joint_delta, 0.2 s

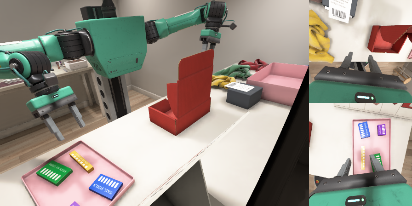R joints 91 91 -92 129 80 -68 19, 470 -418 916, 38 10 -92, 34 -94 4, 62. L joints 112 61 -103 117 111 -79 54, 500 246 996, 0 -25 -97, 0 -97 25, 50. Torso joints 554. Base. Camera 940 -463 1184, -69 55 -46, 66 75 -9

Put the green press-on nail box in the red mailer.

R484538503448555509379500 L499500499500499500500500 B500500500
